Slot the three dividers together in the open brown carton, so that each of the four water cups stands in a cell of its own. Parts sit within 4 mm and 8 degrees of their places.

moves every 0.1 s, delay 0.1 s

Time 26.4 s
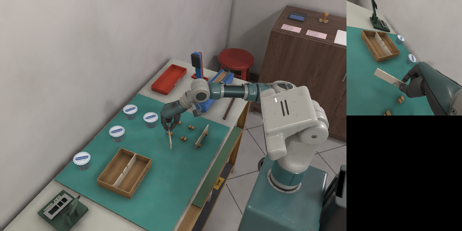C544 R499733472492600499401492492000t515540624i516555625m506544567r490541560l478541554e610691476

R472499475500481501500
R472500475500481501500
R472499476500481501500
R472499476500481501500
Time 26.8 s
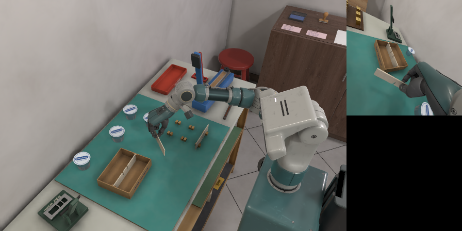C544 R487733462492600496407491466000t515540624i516555625m506544567r490541560l478541554e594699477

R472499475501482501500
R472499475501482501500
R472499475500481501500
R472499476500481501500
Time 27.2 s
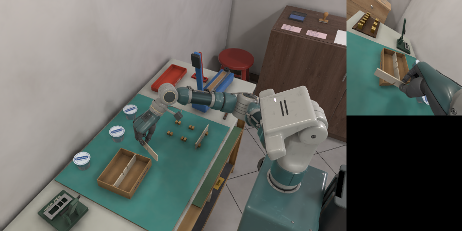C544 R474733452492600495419491441000t515540624i516555625m506544567r490541560l478541554e577704475

R472499476500482501500
R473499476500482501500
R476500479501482501500
R479500482501483500500
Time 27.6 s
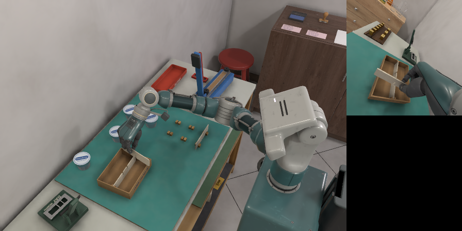C544 R463733442493599492439490422000t515540624i516555625m506544567r490541560l478541554e559706469

R484501485500487500500
R488502488500492500500
R493506492e490499495
R496509495t502505498m500500499r500501499e496501497
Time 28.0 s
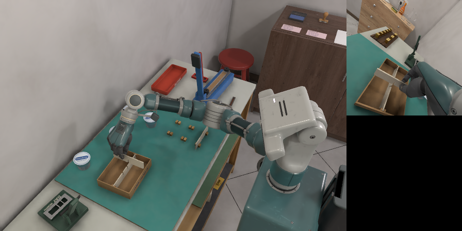C544 R456734437495599492452490413000t515540624i516555625m506544567r490541560l478541554e547705463

R498507498e498502498
Re499500499
hold
hold
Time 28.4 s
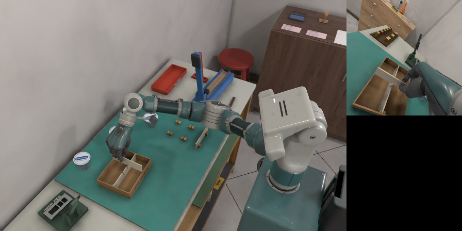C544 R455736437495600492452490413000t516540624i516555625m506544566r490542559l479541554e546705463

hold
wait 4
R499502500500498499500
R498504501499497499500
R498505501499497499500
